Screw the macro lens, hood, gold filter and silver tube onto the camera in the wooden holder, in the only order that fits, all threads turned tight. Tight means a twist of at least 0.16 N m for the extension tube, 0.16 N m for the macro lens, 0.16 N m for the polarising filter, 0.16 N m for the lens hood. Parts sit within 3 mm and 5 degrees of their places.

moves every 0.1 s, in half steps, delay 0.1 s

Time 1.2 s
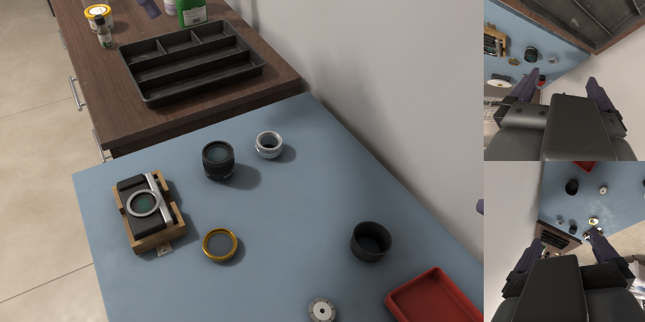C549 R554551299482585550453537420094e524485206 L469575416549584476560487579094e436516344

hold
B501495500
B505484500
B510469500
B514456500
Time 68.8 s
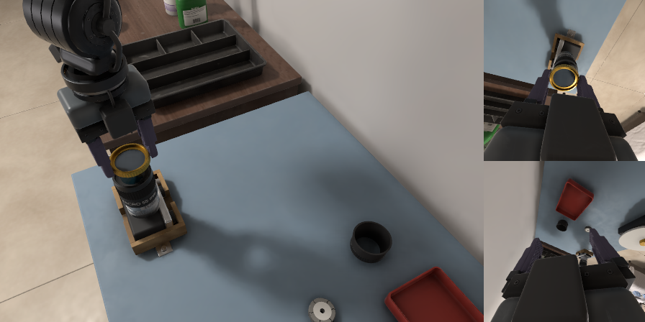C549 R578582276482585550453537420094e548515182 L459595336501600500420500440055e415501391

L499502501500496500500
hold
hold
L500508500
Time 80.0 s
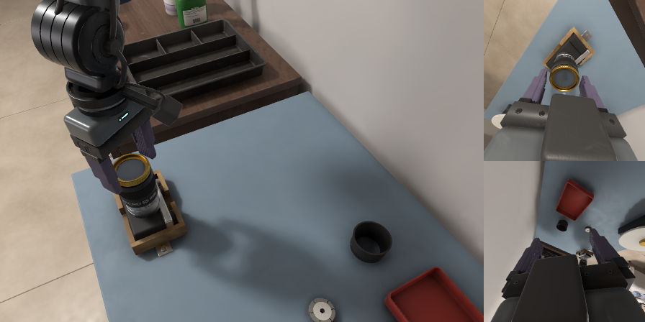C549 R578582275482585550453537420094e547515182 L459601336500600500540500591066e418499391

L500500500500392500500
L499500501501390501500
L500500500501390501500
L501500499500390500500
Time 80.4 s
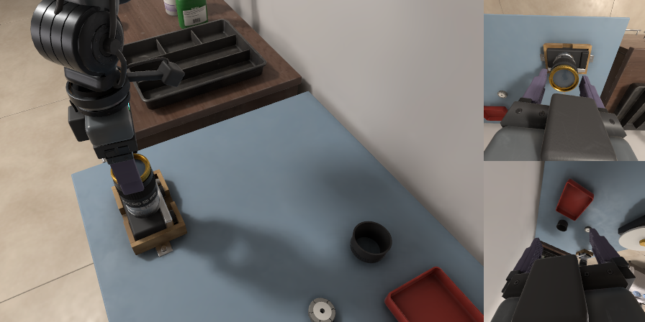C549 R578582276482585550453537420094e548515182 L458601337500600500460500592066e417500391

L500500500500390500500
L500500500500390500500e499500499
L500500500500390500500
L500500500500392500500
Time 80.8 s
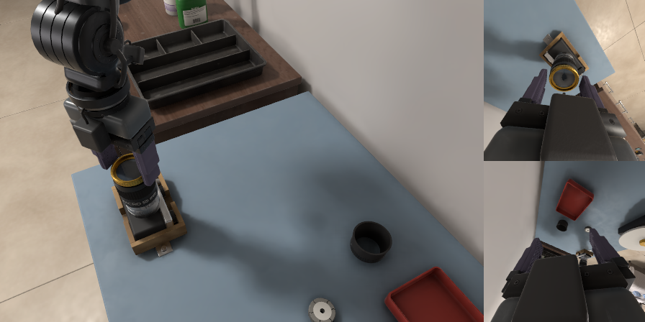C549 R578582275482585550453537420094e548515182 L458601336500600500405500531066e416501391

L500500500500392500500
L500500500500390500500
L500500500500390500500
L500500500500390500500e500504497
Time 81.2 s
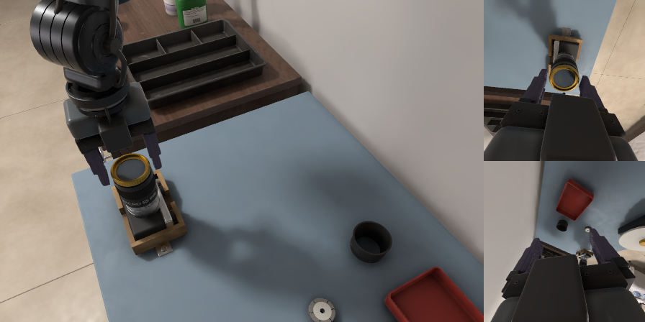C549 R578582276482585550453537420094e547515182 L458601336500600500413500451066e414502390

L500500500500390500500
L503500500500390500500
L500500500499398501500
L499500499499438501500
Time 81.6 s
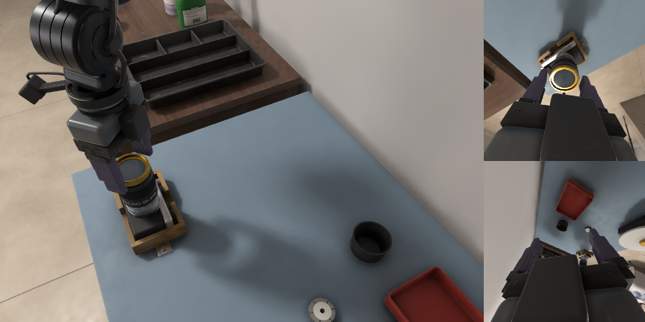C549 R578582276482585550453537420094e548515182 L459601336500600500479500402066e413503389

L500500500500478500500
hold
hold
L500500500500502500482
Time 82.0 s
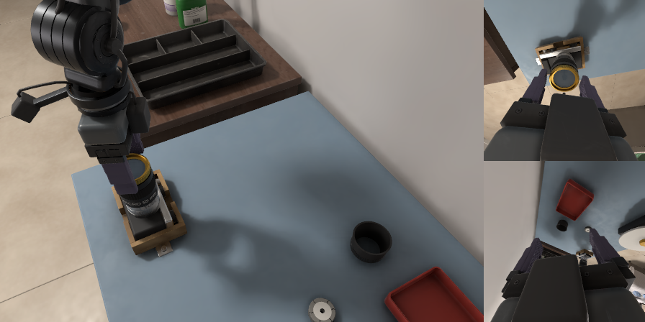C549 R578582275482585550453537420094e548515182 L459601336500600500507500400066e413504389

L500500500500504500500
L500500500500508500500
L500500500500520500500
L500500500500556500500
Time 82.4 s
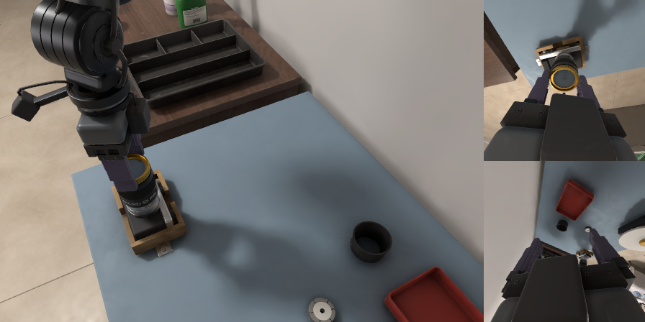C549 R578582275482585550453537420094e548515182 L459601336500600500502500400055e413504389

L500500500500592500500e510492504
L500500500500606500492
L500500500500608500500
L500500500500610500500
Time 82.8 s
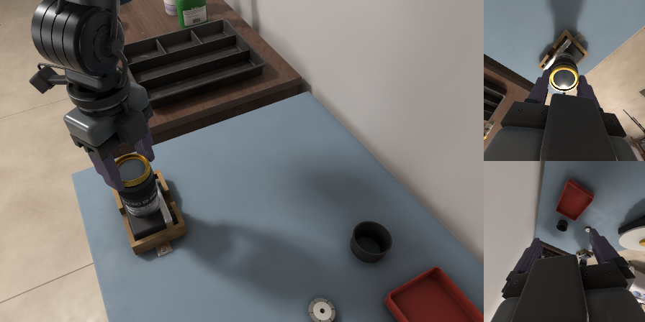C549 R578582276482585550453537420094e548515182 L459601336500600500439500421055e414503390

L500500500500610500500
L500500500500610500500
L500500500500610500500e507492504
L500500500500610500500
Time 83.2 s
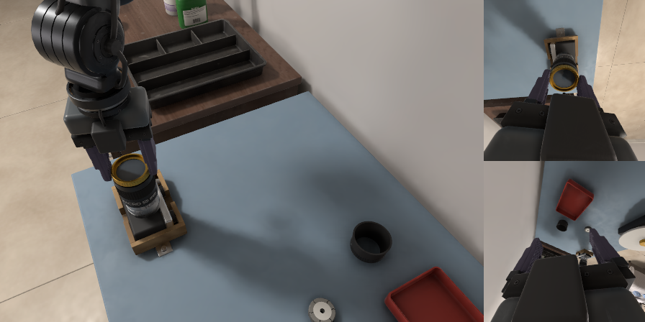C549 R578582275482585550453537420094e548515182 L458601336500600500400500493055e415502390

L500500500500610500500
L500500500500610500500
L500500500500610500500
L500500500500610500500e507490507
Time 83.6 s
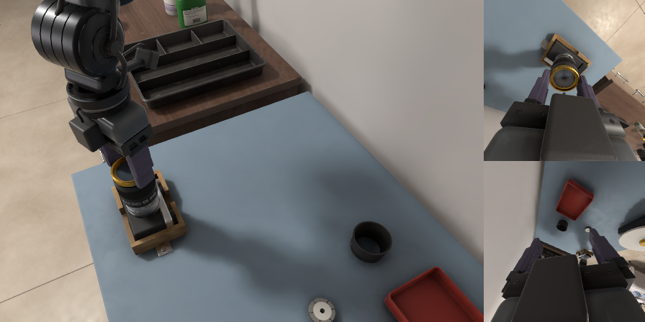C549 R578582276482585550453537420094e547515182 L458601336500600500421500561055e416501391

L500500500500610500500
L500500500500610500500
L500500500500610500500
L500500500500610500500
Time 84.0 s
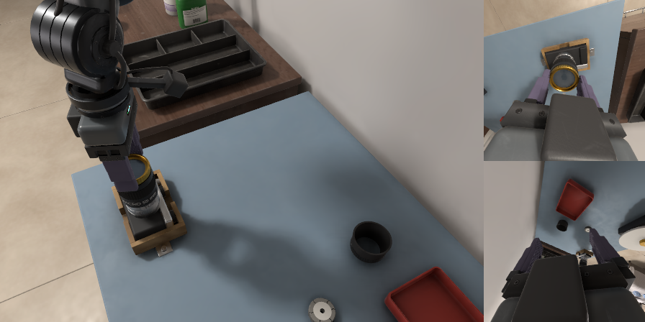C549 R578582276482585550453537420094e547515182 L458601336500600500503500600055e418500391

L500500500500610500500
L500500500500610500500e510490504
L500500500500610500500
L500500500499608501500
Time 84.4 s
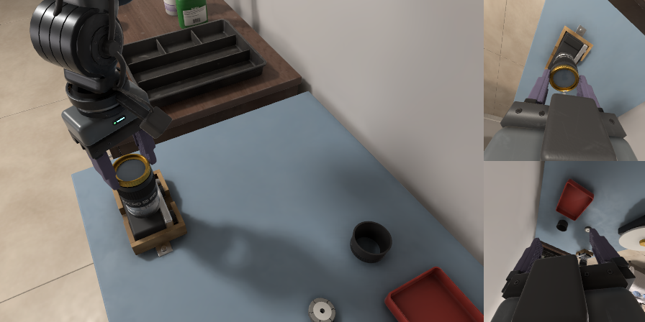C549 R578582276482585550453537420094e547515182 L458601336500600500576500565055e419498392

L500500500500610500500
L500500500500610500500
L500500500500602500500
L500500500500564500500
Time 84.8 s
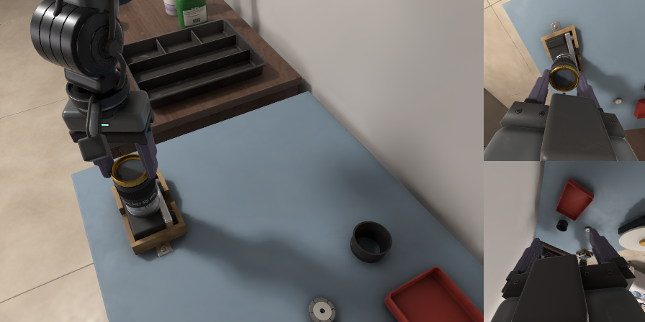C549 R578582275482585550453537420094e547515182 L458601336500600500599500488055e420497392

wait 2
L500500500500500500500
L500500500500500500511
hold
L500500500500498500500
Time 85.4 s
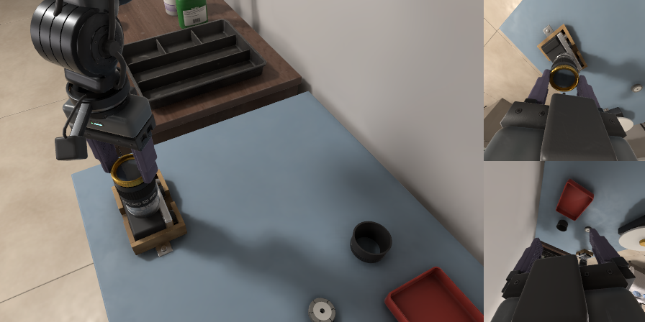C549 R578582276482585550453537420094e547515182 L458601336500600500595500470055e421497392

L500500500500492500500
L500500500500480500500
L500500500500444500500
L500500500500408500500e500502500
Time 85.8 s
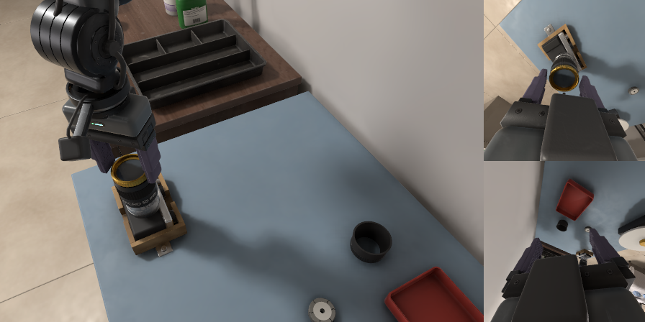C549 R578582276482585550453537420094e547515182 L458601336500600500597500477066e420497392

L500500500500394500500
L500498500500392500500
L500500500500390500500
L500500500500390500500
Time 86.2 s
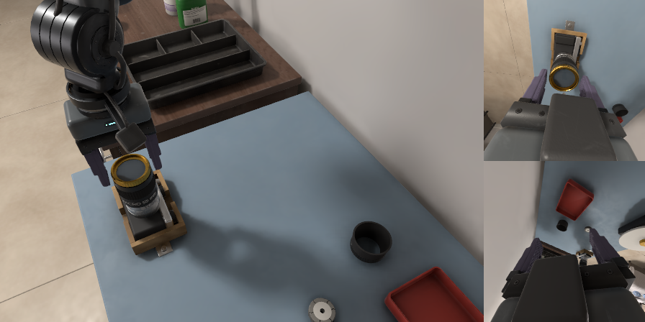C549 R578582276482585550453537420094e548516182 L458601336500600500587500550066e420498392

L500500500500390500500
L500500500500390500500
L500500500500390500500e499500499
L500500500500390500500
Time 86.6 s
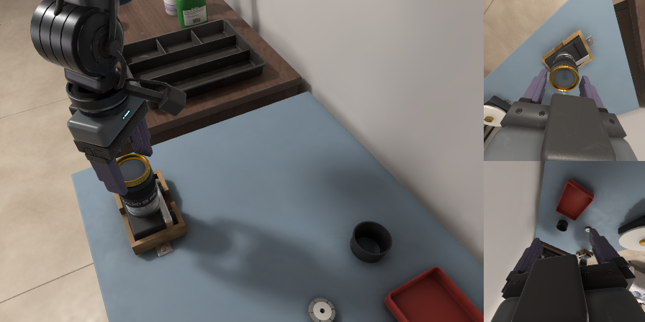C549 R578582275482585550453537420094e548516182 L458601336500600500521500598066e418500391

L501500501500390500500
L500500500500392500500
L499500499500392500500
L500500500500390500500
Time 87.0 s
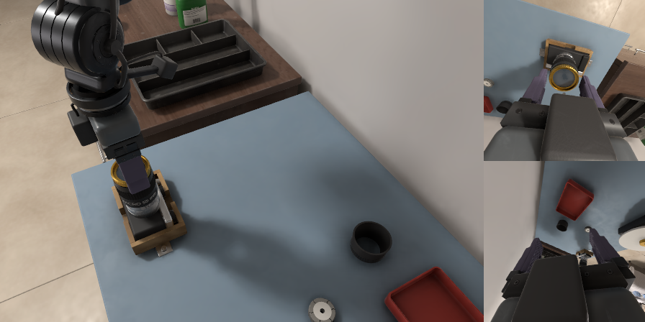C549 R578582276482585550453537420094e547515182 L459601337500600500441500581066e416500391

L500500500500390500500
L500500500500390500500e500502500
L500500500500390500500
L500500500500392500500
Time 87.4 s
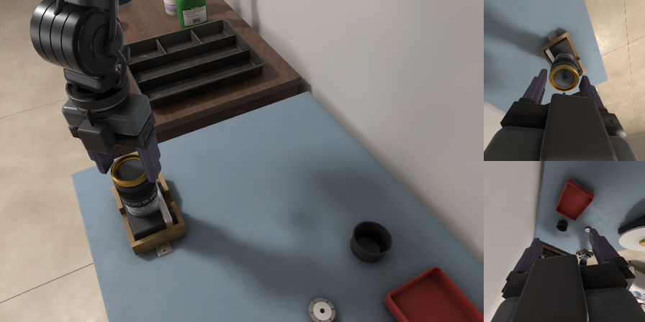C549 R578582275482585550453537420094e547515182 L458601336500600500401500511066e415501390

L499500499499390501500
L501500499500390500500
L501500501500390500500
L500500500500390500500e499502499
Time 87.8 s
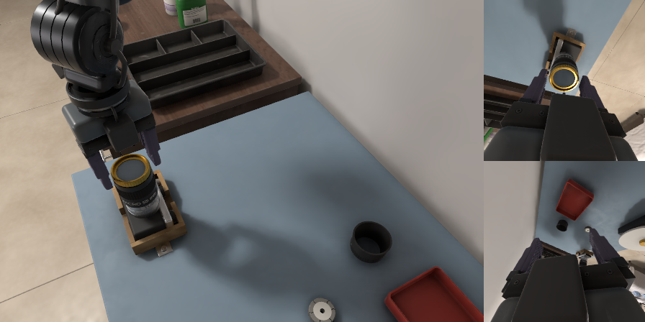C549 R578582276482585550453537420094e548515182 L459601336500600500425500434066e414503390

L500500500500390500500
L500500500500392500500
L500500500500390500500
L500500500500398500500
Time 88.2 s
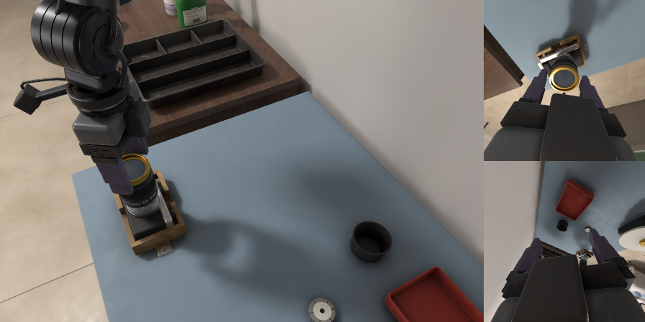C549 R578582275482585550453537420094e548515182 L458601336500600500499500400066e413504389

L500500500500436500500
L500500500
hold
hold
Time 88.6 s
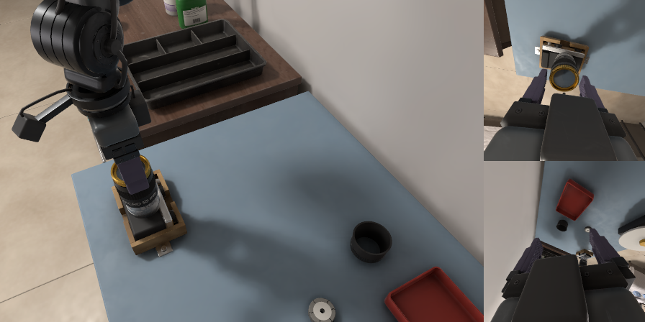C549 R578582276482585550453537420094e548515182 L459601336500600500547500412066e412505389

L500500500500502500483
hold
L500500500500508500500
L500500500500520500500
L500500500500554500500e507492504
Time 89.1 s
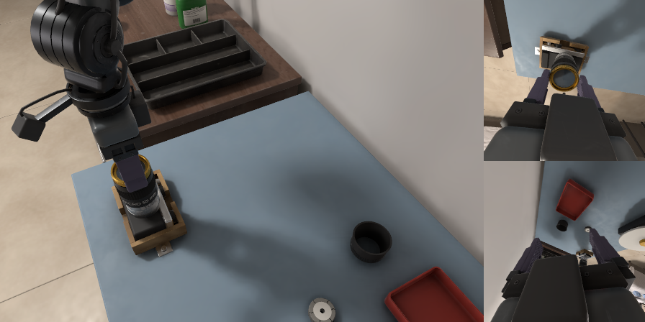C549 R578582276482585550453537420094e547515182 L459601336500600500544500410055e412505389

L500500500500590500500
L500500500500606500492
L500500500500608500500
L500500500500608500500
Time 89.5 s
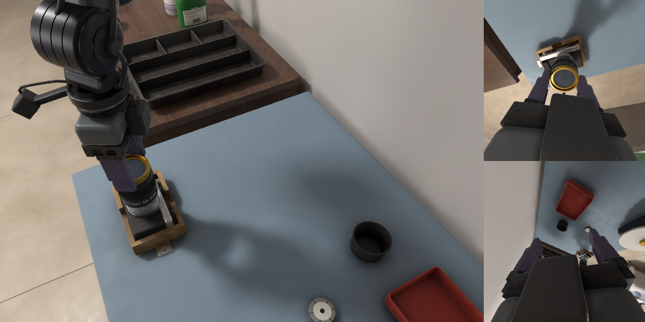C549 R578582275482585550453537420094e547515182 L459601336500600500487500401055e413503389

L500500500500608500500
L500500500500610500500
L500500500500610500500e510492504
L500500500500608500500
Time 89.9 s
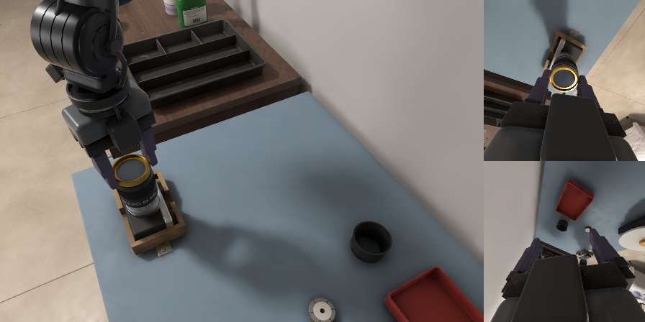C549 R578582275482585550453537420094e547515182 L459601336500600500418500442055e414503390

L500500500500608500500
L500500500500608500500
L500500500500608500500
L500500500500608500500
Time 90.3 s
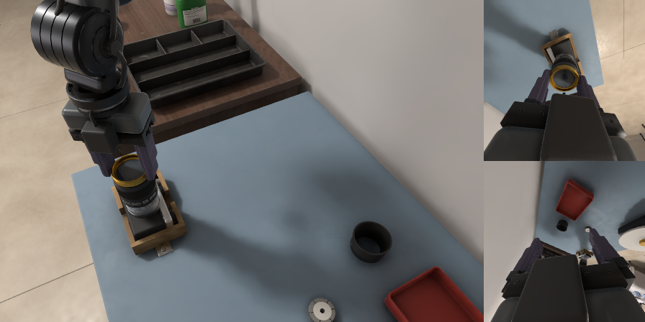C549 R578582276482585550453537420094e547515182 L458601336500600500402500521055e415501390

L501500501500608500500e510492504
L501500501500608500500
L501500501500610500500
L500500500500610500500
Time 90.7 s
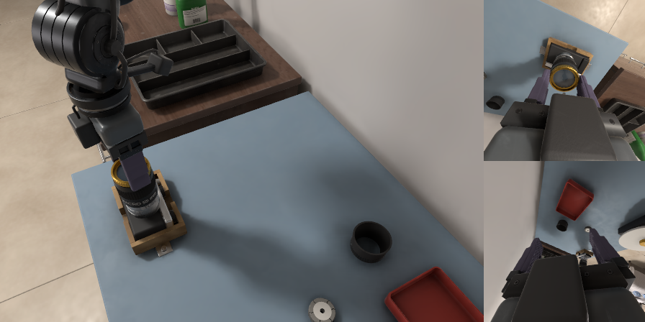C549 R578582275482585550453537420094e548515182 L458601336500600500449500586055e417500391

L500500500500608500500
L500500500500608500500e511492503
L500500500500608500500
L501500501500608500500
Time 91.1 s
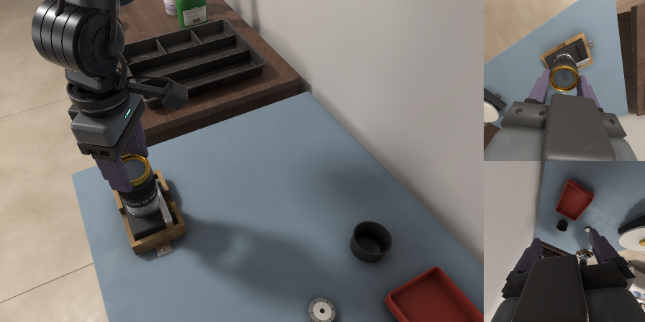C549 R578582276482585550453537420094e548515182 L458601336500600500529500596055e419499391

L500500500500608500500
L500500500500608500500
L501500501500610500500
L501500499499612499500e508490503
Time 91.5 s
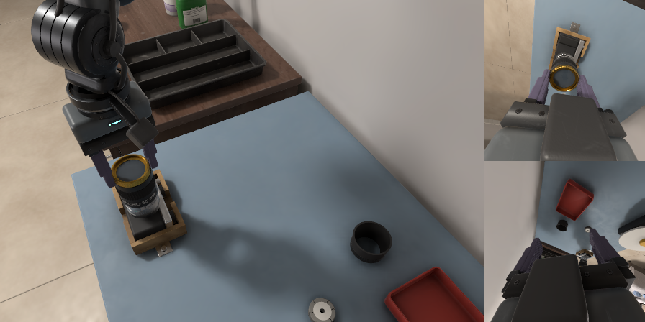C549 R578582275482585550453537420094e547515182 L458601336500600500584500554055e420498392

L501500501500604500500
L501500501500566500500
L500500500500528500500
hold
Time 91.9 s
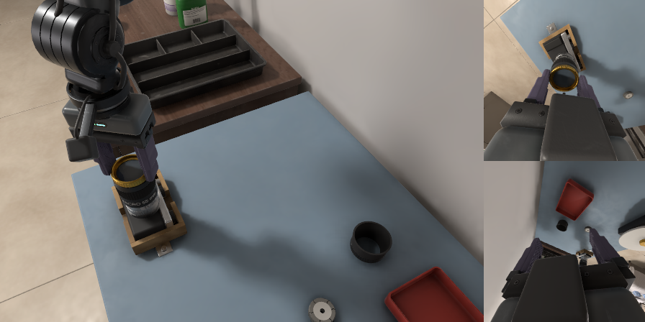C549 R578582276482585550453537420094e547515182 L458601336500600500598500480055e421497392

hold
L500500500500500500511
hold
hold
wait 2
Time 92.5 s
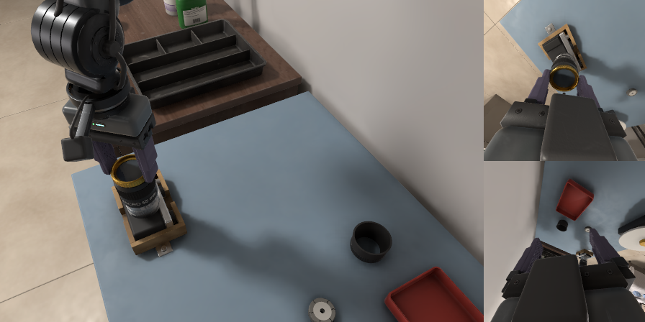C549 R578582275482585550453537420094e548515182 L458601336500600500597500477055e421497392

hold
hold
hold
L500500500500462500500
L500500500500424500500
